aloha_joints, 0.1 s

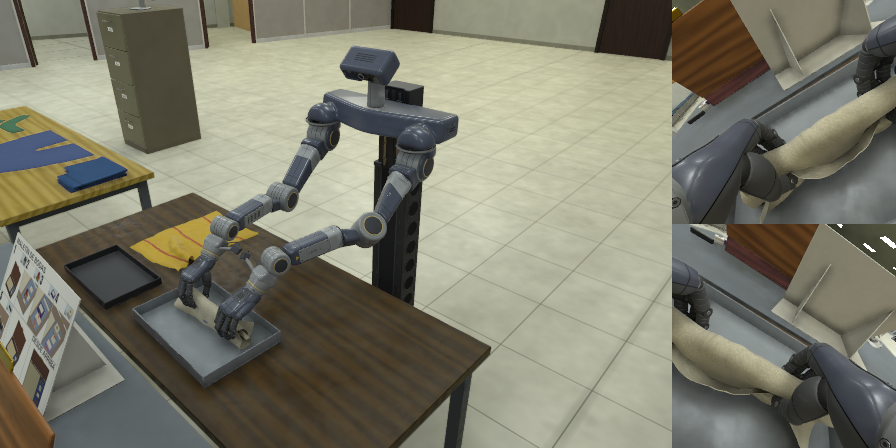R joints -10 64 -5 26 -1 -42 19, 780 -56 43, 19 14 -97, 98 -2 19, 19, tips 15 32 124, 21 64 125, 4 67 124, -12 66 121, -28 65 110. L joints 4 68 -51 25 42 -38 17, 782 103 34, 16 -17 -97, -99 3 -16, 23, tips 16 -30 125, 21 -68 125, 4 -68 125, -13 -66 123, -28 -65 110. Torso joints 532. Base. Camera 1397 1124 990, -63 -61 -48, -69 72 -1
[0.075, 1.187, -0.884, 0.437, 0.741, -0.656, 0.302, 0.24, 0.016, -0.030, 0.125, 0.021, -0.068, 0.125, 0.004, -0.068, 0.125, -0.013, -0.066, 0.123, -0.028, -0.065, 0.110, -0.183, 1.112, -0.088, 0.459, -0.026, -0.730, 0.330, 0.20, 0.015, 0.032, 0.124, 0.021, 0.064, 0.125, 0.004, 0.067, 0.124, -0.012, 0.066, 0.121, -0.028, 0.065, 0.110, 0.532, 0.000, 0.000, 0.000]

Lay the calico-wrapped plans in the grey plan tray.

[0.080, 1.183, -0.887, 0.451, 0.732, -0.668, 0.315, 0.73, 0.015, -0.001, 0.125, 0.021, -0.093, 0.125, 0.004, -0.094, 0.125, -0.012, -0.093, 0.122, -0.031, -0.092, 0.109, -0.182, 1.107, -0.082, 0.474, -0.017, -0.762, 0.330, 0.72, 0.015, 0.001, 0.124, 0.021, 0.093, 0.125, 0.004, 0.090, 0.125, -0.012, 0.090, 0.122, -0.029, 0.092, 0.108, 0.531, 0.000, 0.000, 0.000]
